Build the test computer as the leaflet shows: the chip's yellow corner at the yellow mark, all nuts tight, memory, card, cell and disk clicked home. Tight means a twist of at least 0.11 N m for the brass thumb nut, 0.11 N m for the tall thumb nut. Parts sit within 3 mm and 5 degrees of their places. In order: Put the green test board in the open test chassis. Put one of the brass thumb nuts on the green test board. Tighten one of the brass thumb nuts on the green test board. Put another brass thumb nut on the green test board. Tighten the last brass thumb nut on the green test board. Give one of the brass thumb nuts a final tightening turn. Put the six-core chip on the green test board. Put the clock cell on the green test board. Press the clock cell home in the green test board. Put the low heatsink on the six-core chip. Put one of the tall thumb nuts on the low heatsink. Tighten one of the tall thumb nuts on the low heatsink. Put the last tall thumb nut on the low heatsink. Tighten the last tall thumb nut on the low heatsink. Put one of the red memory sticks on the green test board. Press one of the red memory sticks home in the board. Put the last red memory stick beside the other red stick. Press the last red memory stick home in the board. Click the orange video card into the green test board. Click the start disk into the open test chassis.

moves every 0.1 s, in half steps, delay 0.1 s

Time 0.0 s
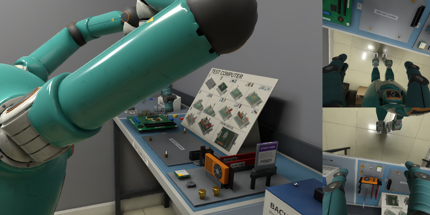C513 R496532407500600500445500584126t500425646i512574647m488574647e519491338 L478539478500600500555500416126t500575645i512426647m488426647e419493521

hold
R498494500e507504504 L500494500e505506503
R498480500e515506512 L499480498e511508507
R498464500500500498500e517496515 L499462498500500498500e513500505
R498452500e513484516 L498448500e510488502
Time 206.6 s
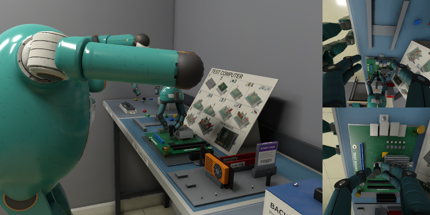C513 R511573492500600500586500551021t500480646i512518647m488519647e517515417 L486552547513593465594500535068t500543645i512458647m488458647e416503607

R502500500500396500500
R502500500500404500500
R502500499500440500500
R500500500500478500500
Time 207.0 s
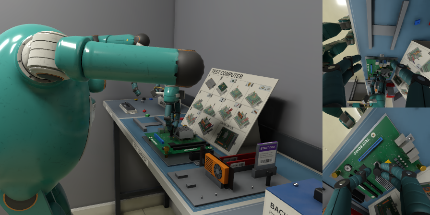C513 R511573492500600500521500598021t500480646i512518647m488519647e517514417 L486552547513593465594500535068t500543645i512458647m488458647e416503607

hold
hold
Rt500505500i500495500m500495500
Rt500506500i500494500
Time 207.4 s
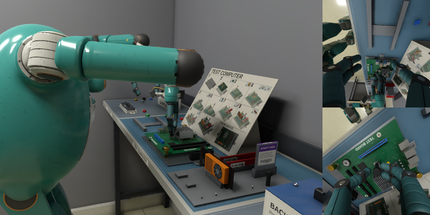C513 R511573492500600500516500599021t500480646i512518647m488519647e517514417 L486552547513593465594500535068t500543645i512458647m488458647e416503607

Rt500506500i500494500m500495500
Rt500506500i500494500m500494500
Rt500501500i500493500m500495500
Rt500503499i500497499m500499500
Rt500508497i500495497m500496498
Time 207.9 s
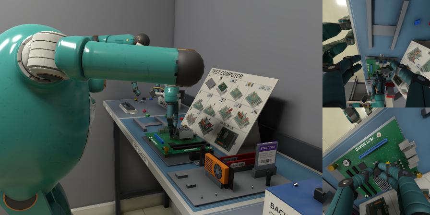C513 R511573492500600501516499599010t500485647i512512648m488513647e517514417 L486552547513593465594500535068t500543645i512458647m488458647e416503607

Rt500513495i500492496m500493497
R500500498500508500500t500512495m500493497
R500500500500546500500
R500500502500586500500t500510496
R500500502502604500500
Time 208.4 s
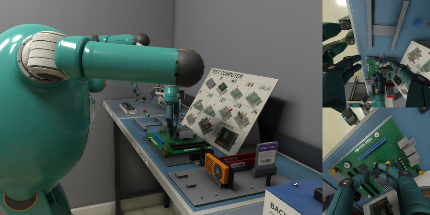C513 R511573492500600500531500595008t500487646i512512647m488512647e517514417 L486552547513593465594500535068t500543645i512458647m488458647e416503607

R500500502502608499500
R500500502500608498500
R500500502500608500500t500510495m500493497
R500500502502608500500t500510496
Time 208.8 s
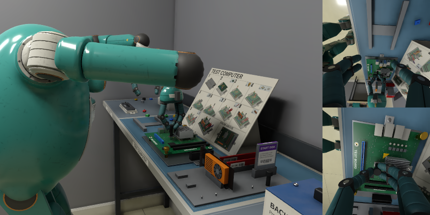C513 R511573492500600500590500543008t500487646i512511647m488512647e517515417 L486552547513593465594500535068t500543645i512458647m488458647e416503607

R501500502502608500500t500511495i500491496
R501500502500608500500
R501500502500608500500t500512494m500492496
R502500500500608498500t500514494i500490496m500491496
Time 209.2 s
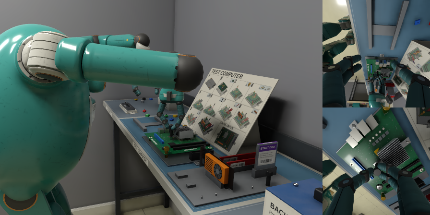C513 R511573492500600500593500463008t500487646i512511647m488512647e516517418 L486552547513593465593500535068t500543645i512458647m488458647e416503607

R502498500500608498500t500512495i500491497
R502498500500608500500t500513494i500490496
R502498500502608500500t500511495i500491496m500492497
R502498500502610499500t500509496i500493497m500494498
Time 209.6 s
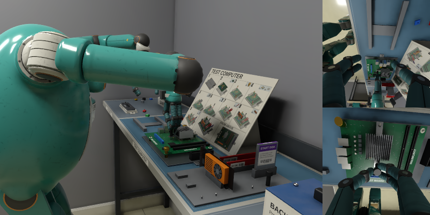C513 R511573493500600500537500407007t500487645i512511647m488512646e516519418 L486552547513593465593500535068t500543645i512458647m488458647e416503607

R502498500500608498500t500511496i500492497m500493498
R500500500500608500500t500510496i500493497
R500500498500608500500
R500498498500608500500
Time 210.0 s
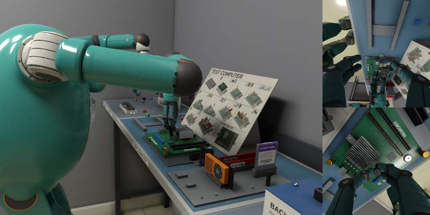C513 R512573493500600500456500410008t500487646i512511647m488512647e516521418 L486552547513593465594500535068t500543645i512458647m488458647e416503607

R500498498500608498500
R500500498502608499500
R499500498502608500500
R499498498500608500500
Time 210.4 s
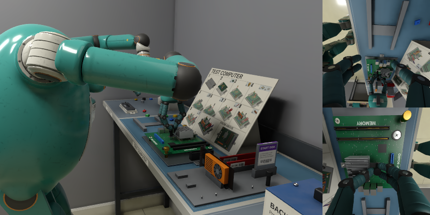C513 R512573492500600500404500471008t500487646i512511647m488512647e516523418 L486552547513593465594500535068t500543645i512458647m488458647e416503607

R498498500500608500500m500493497
R498500500500610498500
R498500500500610498500e498504500
R498498500502608500500
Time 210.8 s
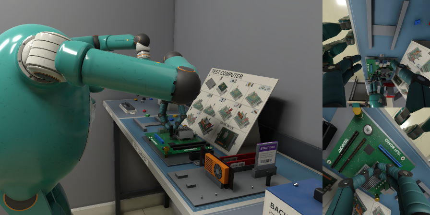C513 R512573492500600500414500550008t500487646i512511647m488512646e515525418 L486552547513593465594500535068t500543645i512458647m488458647e417503607

R498498500502600500500
R498498500500562500500
R500498500500522500500
hold
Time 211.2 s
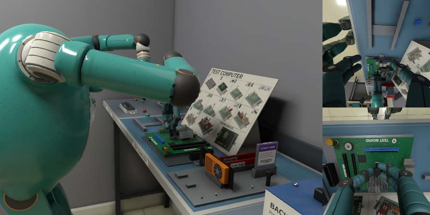C513 R512573492500600500464500593008t500487646i512511647m488512646e515527418 L486552547513593465594500535068t500543645i512458647m488458647e416503607

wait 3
R500498502
hold
hold
R500498502500496500500t500505498i500497499m500497499
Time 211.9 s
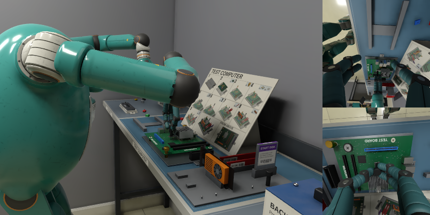C513 R512573492500600500466500594008t500487646i512511647m488512646e515527418 L486552547513593465594500535068t500543645i512458647m488458647e416502607

R500498500500490500500t500501500i500499500m500500501
R500498500500476500500t500499500i500502500m500502500
R500498500500458500500t500498500i500503500m500503500
R501498502500430500500t500497499i500504499m500504499
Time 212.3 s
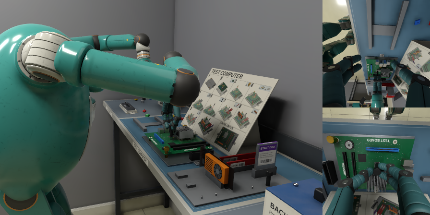C513 R512573492500600501453499588011t500485646i512513647m488513647e515526418 L486552547513593465593500535068t500543645i512458647m488458647e416502607

R501500502498406500500t500495499i500506499m500505499
R502500500498396500500i500504500m500504500
R502500500500396502500t500498500
R500500502500396502500
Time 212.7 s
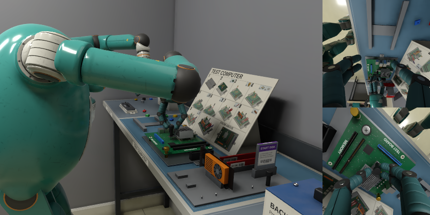C513 R512573492500600500407500536021t500480645i512518646m488518646e515524418 L486552547513593465593500535068t500543645i512458647m488458647e416502607

R500500502500394500500
R500500502500394500500
R500500502498392500500
R500500502498394500500
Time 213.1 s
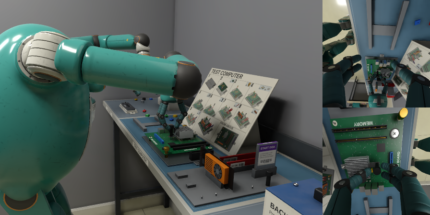C513 R512573493500600500409500458021t500480646i512518647m488518646e516522418 L486552547513593465594500535068t500543645i512458647m488458647e416503607

R500500502500394500500
R500500500500394500500
R498498500500394502500
R496500499498392501500
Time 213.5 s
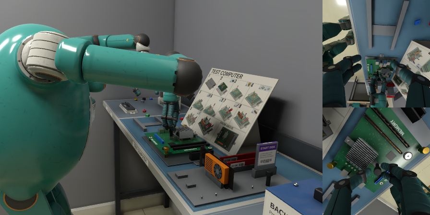C513 R512573493500600500468500405021t500480646i512518647m488518646e516519418 L486552547513593465594500535068t500543645i512458647m488458647e416503607

R498500500500392500500
R498500501500394500500
R498500500500394500500
R498500500500394500500
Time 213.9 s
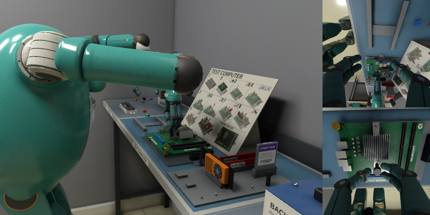C513 R511573493500600500547500412021t500480646i512518647m488518646e516518418 L486552547513593465594500535068t500543645i512458647m488458647e416502607

R500500498498394500500
R500500498498394501500
R500500498500394502500
R500498498500394500500
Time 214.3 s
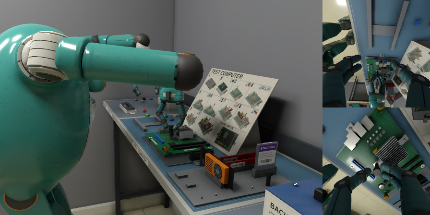C513 R511573492500600500596500473021t500480646i512518647m488518646e516516418 L486552547513593465594500535068t500543645i512458647m488458647e416502607

R499498498500394500500
R500500498498394500500
R500500498498394500500
R500500498500394502500
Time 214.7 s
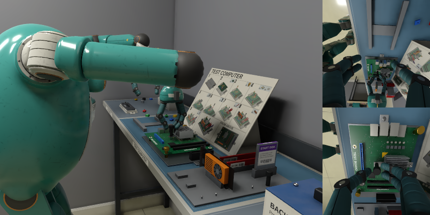C513 R511573492500600500586500552021t500480646i512518647m488518646e516515417 L486552547513593465594500535068t500543645i512458647m488458647e416502607

R502500499500394502500
R502500499500394500500
R502500500498402500500
R500500500498438500500
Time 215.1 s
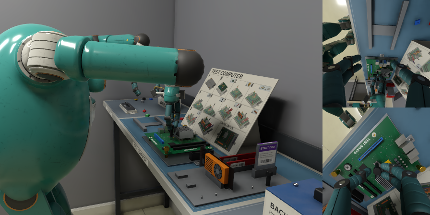C513 R511573492500600501522499597021t500480646i512518647m488518646e517514416 L486552547513593465594500535068t500543645i512458647m488458647e416502607

R500500500500478500500
hold
hold
hold
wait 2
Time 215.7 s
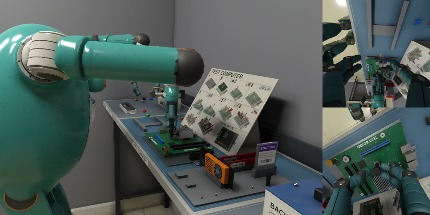C513 R511573492500600500504500600021t500480646i512518647m488518646e517513417 L486552547513593465594500535068t500543645i512458647m488458647e416502607

R500502500
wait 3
Rt500505500i500495500m500495500
hold
Rt500505500i500494500m500495500
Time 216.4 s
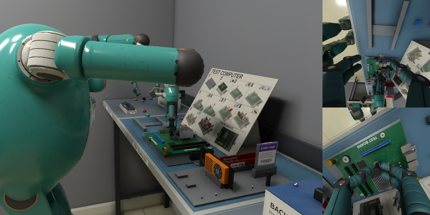C513 R511573492500600500504500600019t500481646i512518647m488518647e517514417 L486552547513593465594500535068t500543645i512458647m488458647e416502607

Rt500505500i500494500m500495500
Rt500501500i500494500m500495500
Ri500499500m500495500
Rt500508497i500494497m500496498
Rt500520491i500485493m500488494
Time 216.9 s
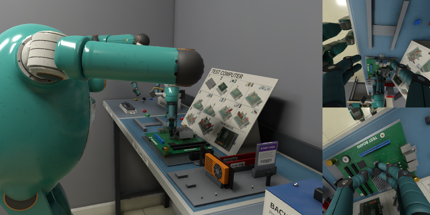C513 R511573492500600501504499600010t500485646i512513648m488512647e517514417 L486552547513593465593500535068t500543645i512458647m488458647e416502607

Rt500528484i500478489m500481490
Rt500522488i500482492m500485493
R500498500500526500500m500485493
R500498502500570500500t500521489
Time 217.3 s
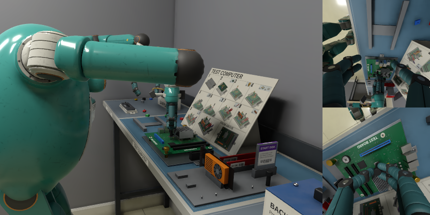C513 R511573492500600500507500600006t500488645i512511647m488511646e517514417 L486552547513593465594500535068t500543645i512458647m488458647e416503607

R498498501500598500500t500522489i500482492m500484493
R498498501502608499500
R500498502502608499500t500524487i500480490m500482491
R500498502500608500500t500526486i500479490m500481491
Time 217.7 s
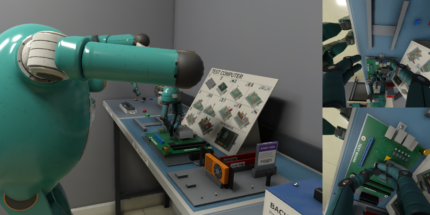C513 R511573492500600501578499562006t500488645i512511647m488511646e516515417 L486552547513593465594500535068t500543645i512458647m488458647e416502607

R500498502500610500500t500526485m500480490
R500498502500608500500t500529483i500476488m500478489
R501498502502610500500
R501498502502608499500
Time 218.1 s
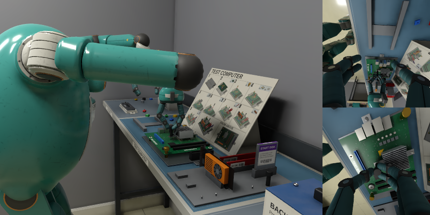C513 R511573492499600500599501484005t500488645i512510646m488510646e516517417 L486552547513593465593500535068t500543645i512458647m488458647e416502607

R501498502500608498500
R501498502500610500500
R502498500502608500500
R502498500500608498500
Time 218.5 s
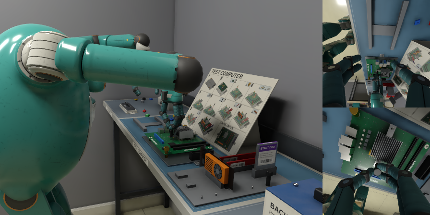C513 R511573493500600500563500422005t500488645i512510646m488510646e516518418 L486552547513593465593500535068t500543645i512458647m488458647e416502607

R502498500500608500500
R502498500502610500500
R502498499500610498500
R502498499500608498500
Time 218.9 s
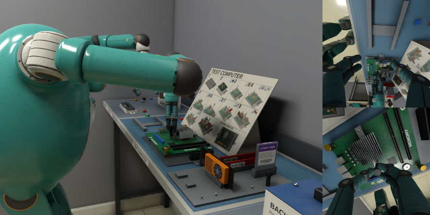C513 R511573493500600500485500401005t500488645i512510646m488510646e516520418 L486552547513593465594500535068t500543645i512458647m488458647e416502607

R500498498500608500500
R500498498502610500500
R500498498502608499500
R500498498500608498500
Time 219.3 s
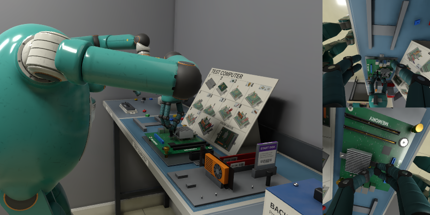C513 R512573493500600501417500444005t500488645i512510646m488510646e516522418 L486552547513593465594500535068t500543645i512458647m488458647e416502607

R499498498500610500500
R499498498500610500500
R499498498500608500500
R498498500500608498500
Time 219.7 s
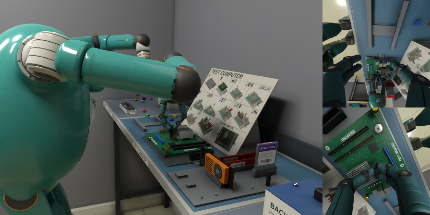C513 R512573492500600500403500524005t500488645i512510646m488510646e515524418 L486552547513593465594500535068t500543645i512458647m488458647e416502607

R498498500500596498500e500502500
R498498500502572500500
R498498500502550500500
R498498500500536500500
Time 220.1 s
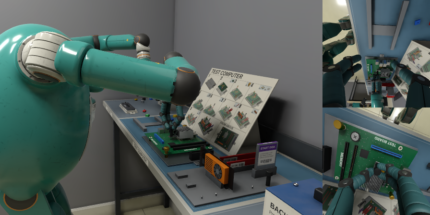C513 R512573492499600501436499576005t500488645i512510646m488510646e515525418 L486552547513593465594500535068t500543645i512458647m488458647e416503607

R498498500500524500500
R498498501500514500500
R498498501500508500500
hold
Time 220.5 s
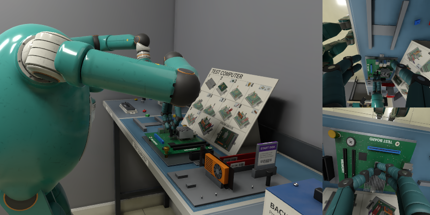C513 R512573492500600500448499585005t500488645i512510646m488510646e515526418 L486552547513593465594500535068t500543645i512458647m488458647e416503607

hold
Rt500523488i500483492m500483492
Rt500508497i500494498m500494498
Rt500499500i500501500m500501500
Rt500498500i500502500m500502500
Rt500498500i500504500m500503500
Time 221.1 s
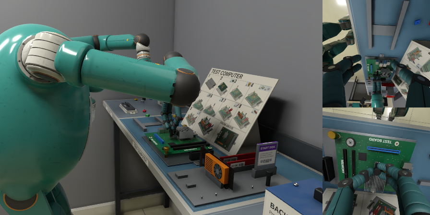C513 R512573492499600500449499586009t500485646i512511647m488512646e515526418 L486552547513593465594500535068t500543645i512458647m488458647e416502607

Rt500497500i500504500m500504500
Rt500493499i500510500m500508500
Rt500493499i500508500
Rt500496500i500505500
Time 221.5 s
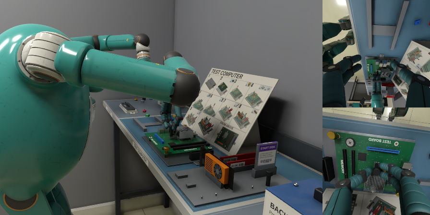C513 R511573492499600500449499586020t500480645i512517647m488517646e515526418 L486552547513593465593500535068t500543645i512458647m488458647e416503607

hold
Rt500501500
R500498498t500501500
R500494498
R500476500500492500500
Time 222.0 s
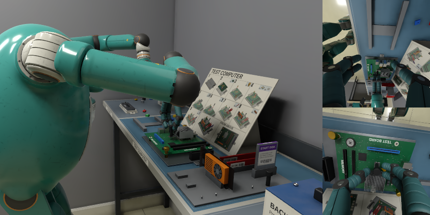C513 R512573492499600500449499586025t500478645i512520647m488520646e515526418 L486552547513593465594500535068t500543645i512458647m488458647e416503607

R502454500500480500500e508458502
R506442493500474500500e510440494
R515442483500472500500e506434483
R532458463500472500500e502444461
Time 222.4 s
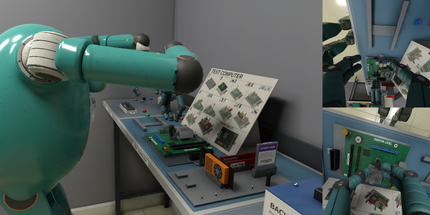C513 R512563491500600500436499577025t500478645i512520647m488521646e516518417 L486552547513593465594500535068t500543645i512458647m488458647e416503607

R550474440500472500500e496464441
R560492426500472502500
R563498423500474500500
R565500422498476500500
